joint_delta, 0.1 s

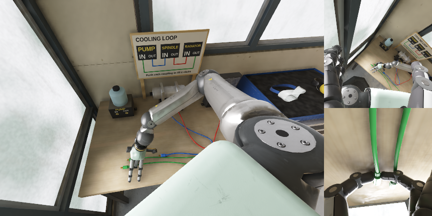R joints 71 40 -111 114 -40 -23 -4, 405 -62 854, 11 37 -92, -90 43 6, 9, tips 0 -15 129, 23 103 129, 0 11 130, -23 103 129. L joints 56 144 38 115 -73 72 -100, 186 228 1621, 77 -18 -62, 8 -92 38, 126, tips 0 76 145, 23 -74 147, 0 -74 147, -23 -74 147. Torso joints 844. Base. Head -36 49. Camera 115 -46 1568, 53 -39 -75, -59 -81 0

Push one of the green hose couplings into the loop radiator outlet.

R524514516526469515530491t500515491i500501500m500479486r500502498
